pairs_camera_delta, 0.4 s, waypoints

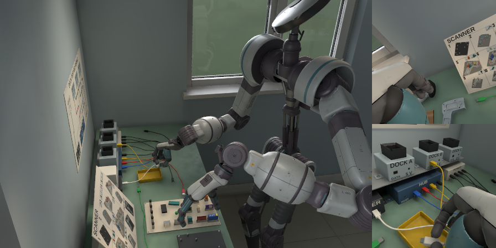R -145 222 1858, -29 93 21, -63 -36 69, 0, tips 22 42 133, 29 70 136, 9 56 79. L 48 310 1213, -1 87 48, 89 -22 40, 119, tips 21 14 152, 30 -130 154, 6 -130 154. Base. Camera 1911, 1 -87 -49

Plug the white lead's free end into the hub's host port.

R: position x=-65 y=-3 z=+12 rotation rx=+1.0 ry=+23.5 rz=+12.9 grip=-1 thumb thumb_x=+4 thumb_y=+13 thumb_z=-7 index index_x=+1 index_y=-14 index_z=-9 middle middle_x=+0 middle_y=+0 middle_z=+0 | L: position x=+0 y=+1 z=+1 thumb thumb_x=+0 thumb_y=+0 thumb_z=+0 middle middle_x=+0 middle_y=+0 middle_z=+0 | base forward=+0 left=+0 turn_left=+0.1
